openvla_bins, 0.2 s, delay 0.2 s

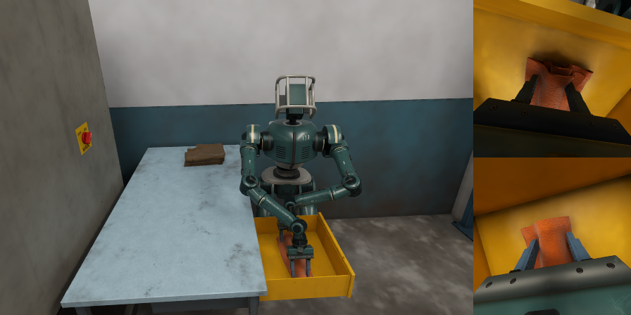R 283 514 1309, 4 100 4, -100 4 -4, 56. L 264 422 1524, 0 93 36, 100 -3 5, 55. Base. Camera 1686, -1 -91 -41

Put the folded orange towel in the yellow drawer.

128 128 128 128 128 128 190 128 128 128 128 128 128 190 128 128 128
